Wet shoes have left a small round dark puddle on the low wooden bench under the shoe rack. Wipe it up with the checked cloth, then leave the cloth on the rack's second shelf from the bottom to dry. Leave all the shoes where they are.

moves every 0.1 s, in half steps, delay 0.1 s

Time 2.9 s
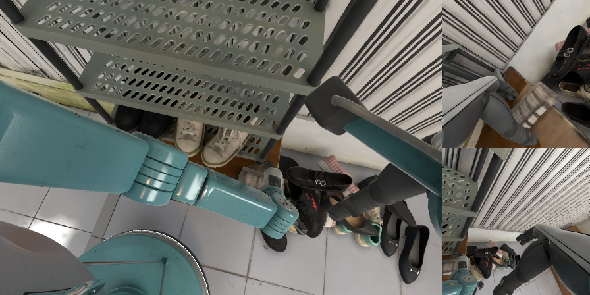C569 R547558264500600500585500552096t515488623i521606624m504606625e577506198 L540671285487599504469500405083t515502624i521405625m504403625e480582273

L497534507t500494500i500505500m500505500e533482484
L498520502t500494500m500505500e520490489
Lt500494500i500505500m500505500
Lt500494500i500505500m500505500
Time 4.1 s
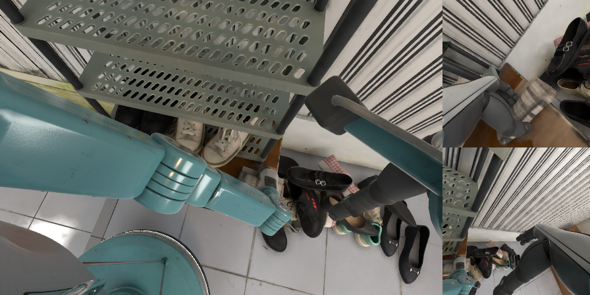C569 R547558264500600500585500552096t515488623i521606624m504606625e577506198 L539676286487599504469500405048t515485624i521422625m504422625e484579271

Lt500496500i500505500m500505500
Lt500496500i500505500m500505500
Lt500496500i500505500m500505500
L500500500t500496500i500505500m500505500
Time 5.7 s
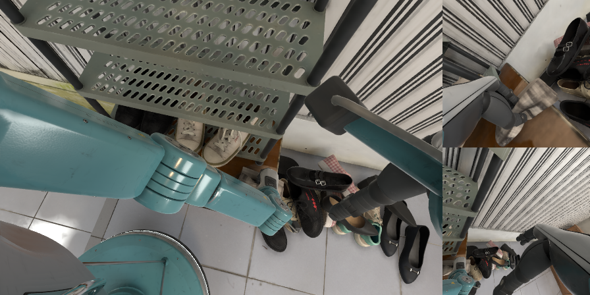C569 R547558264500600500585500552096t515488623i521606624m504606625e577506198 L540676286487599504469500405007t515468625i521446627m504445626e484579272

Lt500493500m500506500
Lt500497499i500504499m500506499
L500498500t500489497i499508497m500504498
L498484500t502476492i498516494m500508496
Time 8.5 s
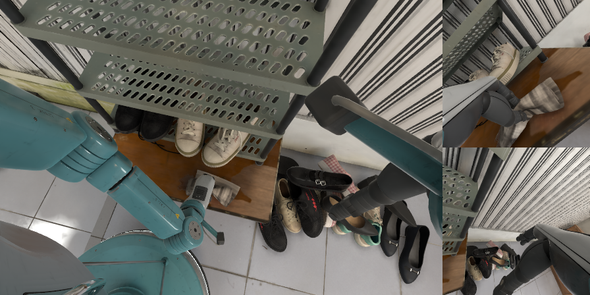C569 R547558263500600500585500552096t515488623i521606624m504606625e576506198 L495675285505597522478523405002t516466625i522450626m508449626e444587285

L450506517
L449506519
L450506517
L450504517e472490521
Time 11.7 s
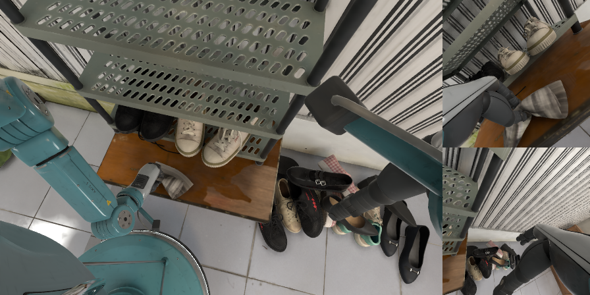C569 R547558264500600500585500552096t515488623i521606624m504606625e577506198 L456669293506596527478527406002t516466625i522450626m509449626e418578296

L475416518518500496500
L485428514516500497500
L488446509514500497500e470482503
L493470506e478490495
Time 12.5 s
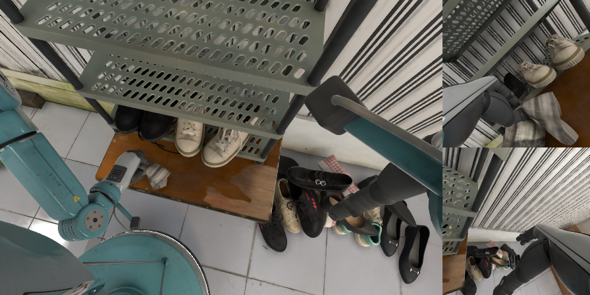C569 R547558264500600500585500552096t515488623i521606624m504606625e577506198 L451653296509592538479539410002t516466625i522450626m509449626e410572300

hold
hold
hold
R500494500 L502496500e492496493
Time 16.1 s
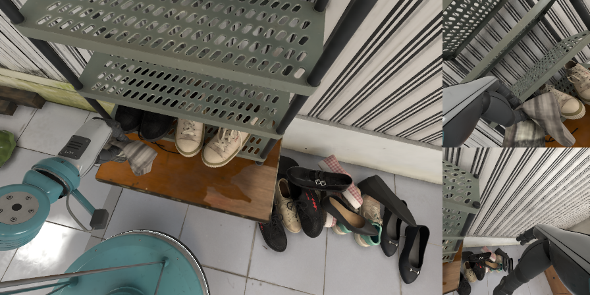C569 R547515263500600500585500552096t515488623i521606624m504606625e561458186 L451610297509592538479539410002t516466625i522449626m509449626e387531270

hold
hold
hold
hold
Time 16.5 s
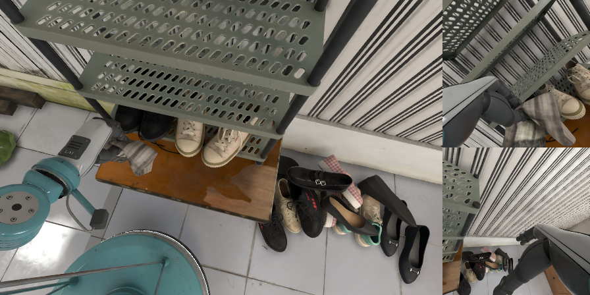C569 R547515263500600500585500552096t515488623i521606624m504606625e561458186 L451610297509592538479539410002t516466625i522449626m509449626e387531270

hold
L501494504506500499500
L501486506512500497500
L504478509520500496500
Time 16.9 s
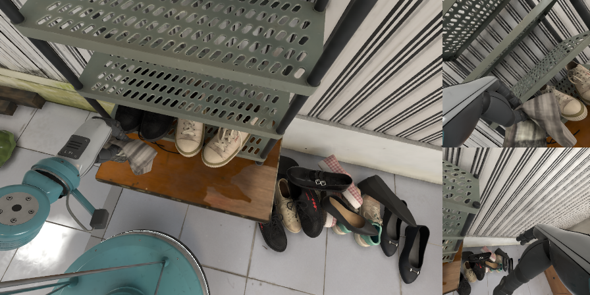C569 R547515263500600500585500552096t515488623i521606624m504606625e561458186 L452609297510590542480543412002t516466625i522449626m509449626e387531270

L505472513525500494500
L506468517531500493500
L507466521535500492500
L508466527535500492500
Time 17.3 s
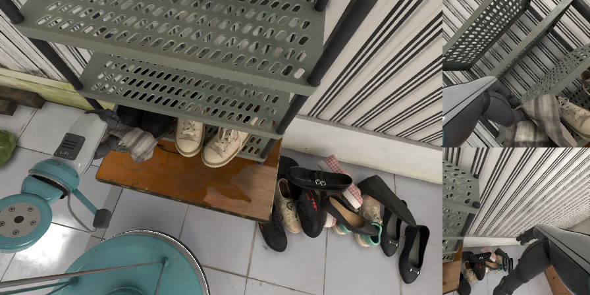C569 R547515263500600500585500552096t515488623i521606624m504606625e561458186 L453602302514579560482562423002t516466625i522449626m509449626e389533268

L510470535535500490500
L513482550531500491500
L516494564525500494500
L518508574518500496500
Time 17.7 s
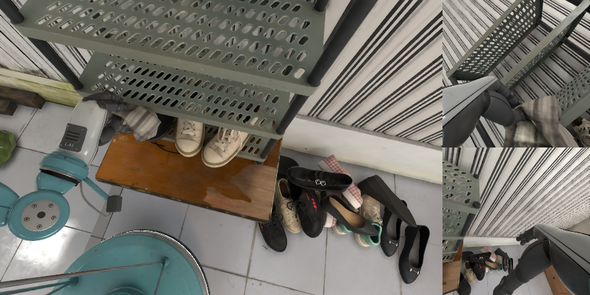C569 R547515263500600500585500552096t515488623i521606624m504606625e561458186 L456597312518562576486578439002t516466625i522449626m509449626e394536270

L519518578510500498500
L518522580
L518520580502500500500
L517514578500500500500
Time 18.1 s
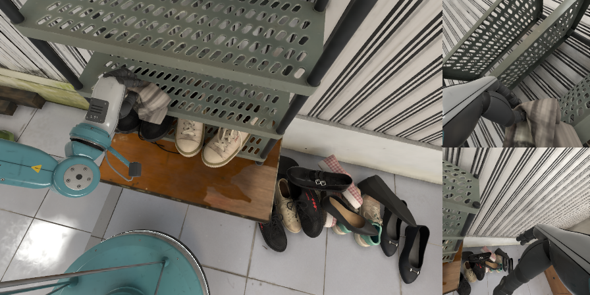C569 R547515263500600500585500552096t515488623i521606624m504606625e561458186 L460601329519558579487581443002t516466625i522449626m509449626e402538276

L519510576
L519506576496500501500
L518506574494500501500
L515512566492500502500
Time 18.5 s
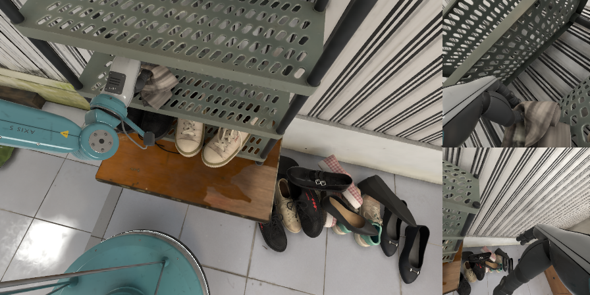C569 R547515263500600500585500552096t515488623i521606624m504606625e561458186 L463603346518560578487580442002t516466625i522449626m509449626e408538283

L512520555490500502500
L509524539490500502500
L505524523492500502500
L502516510
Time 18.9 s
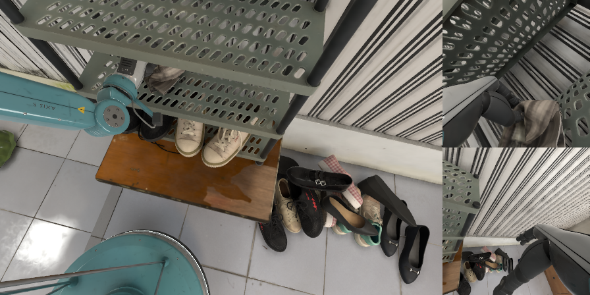C569 R547515263500600500585500552096t515488623i521606624m504606625e561458186 L465608354518565574486576437002t516466625i522449626m509449626e414539286

hold
hold
hold
hold
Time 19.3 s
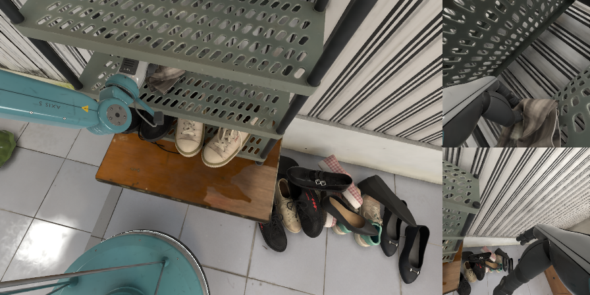C569 R547515263500600500585500552096t515488623i521606624m504606625e561458186 L465609355517565574485576436002t516466625i522449626m509449626e414539286

hold
Lt503471488i497517492m496508495
Lt501493496i499495500m496493499
Lt500513499i500481501m498481500
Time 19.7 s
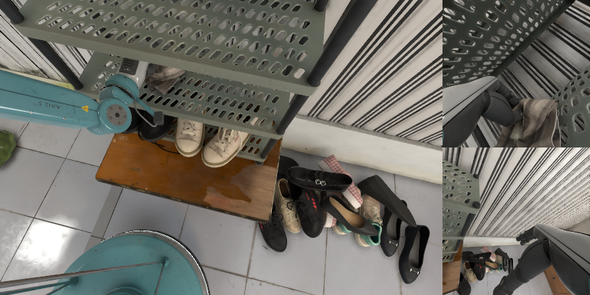C569 R547515263500600500585500552096t515488623i521606624m504606625e561458186 L465609355517565574485576436003t515465625i522447626m505447626e414539286

Lt500519499i499477500m499478500
Lt500522500i499480498m499483499
Lt500511500i499488498m499489499
Li500495499
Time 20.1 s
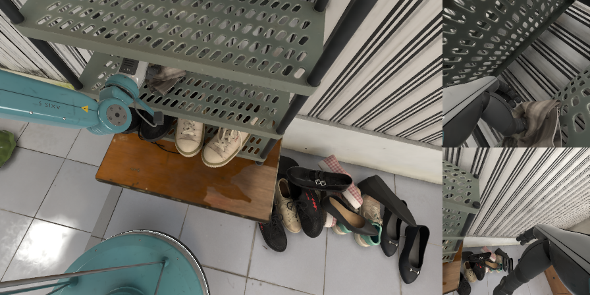C569 R547515263500600500585500552096t515488623i521606624m504606625e561458186 L465609355517565574485576436044t515484624i521424625m504425625e414539286

hold
hold
hold
L500492500
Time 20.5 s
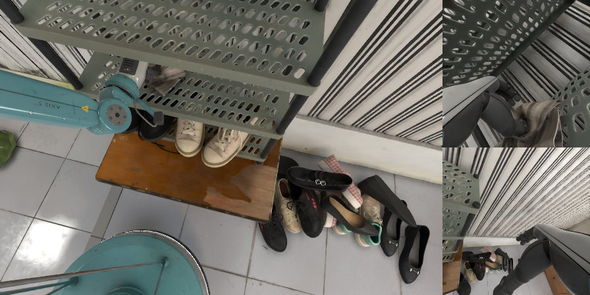C569 R547515263500600500585500552096t515488623i521606624m504606625e561458186 L465609355517565574485576436047t515484624i521422625m504422625e414539286

L500482500502500500500
L500474498504500501500
L499470494506500499500t500499500
L492478473
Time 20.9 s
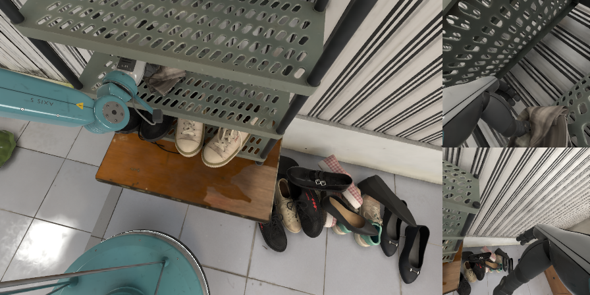C569 R547515263500600500585500552096t515488623i521606624m504606625e561458186 L465604354518564575486577438047t515484624i521422625m504422625e410537287

L486488446504500499500
L482496428
L482500420
L482500416
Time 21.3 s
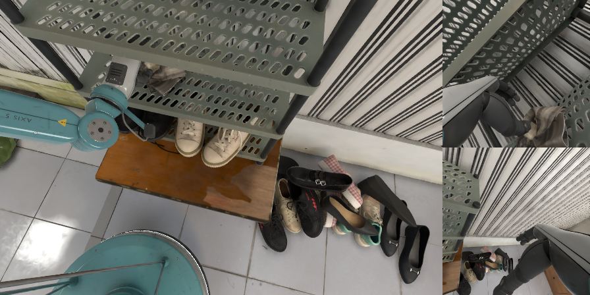C569 R547515263500600500585500552096t515488623i521606624m504606625e561458186 L462602340518562576486578439046t515483624i521422625m504422625e404537281

L481498412
L477498407
L476498399e477498460
L476496399498500500500
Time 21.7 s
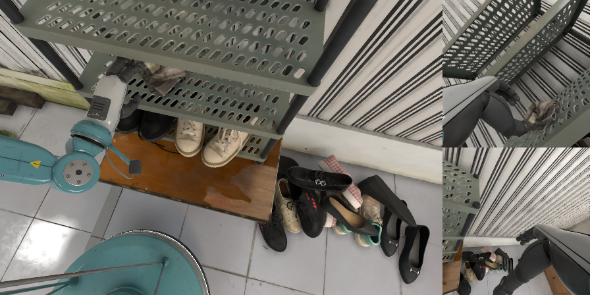C569 R547515263500600500585500552096t515488623i521606624m504606625e561458186 L457602320518562576486578439046t515483624i521422625m504422625e398537273

L479496406496500501500
L483498424
L488498445498500500500
L492498471
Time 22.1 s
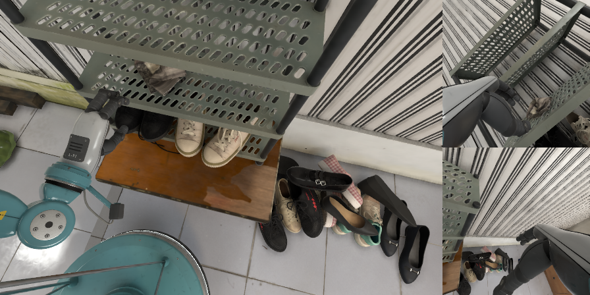C569 R547515263500600500585500552096t515488623i521606624m504606625e561458186 L454601304518564575486577438046t515483624i521422625m504422625e394537265

L497500488
hold
L500500500
hold
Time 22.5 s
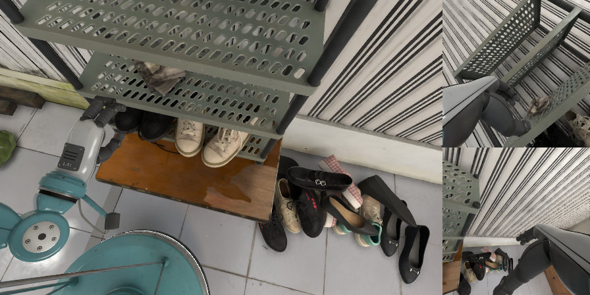C569 R547515263500600500585500552096t515488623i521606624m504606625e561458186 L453601302517564575485577437046t515483624i521422625m504422625e394536265

hold
hold
hold
hold
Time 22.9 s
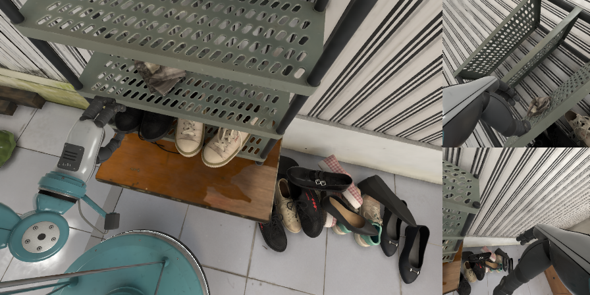C569 R547515263500600500585500552096t515488623i521606624m504606625e561458186 L453601302517564575485577437046t515483624i521422625m504422625e394536265

hold
hold
hold
hold
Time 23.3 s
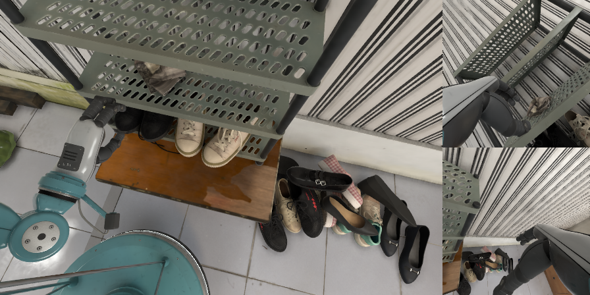C569 R547515263500600500585500552096t515488623i521606624m504606625e561458186 L453601302517564575485577437046t515483624i521422625m504422625e394536265

hold
hold
hold
hold
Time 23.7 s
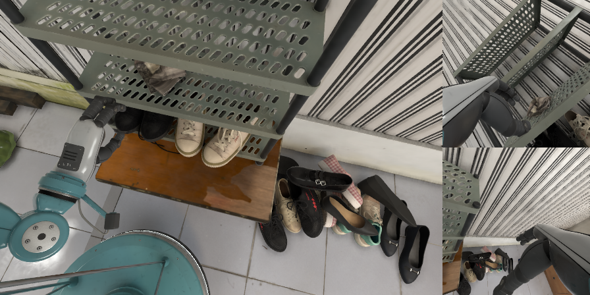C569 R547515263500600500585500552096t515488623i521606624m504606625e561458186 L453601302517564575485577437046t515483624i521422625m504422625e394536265

done
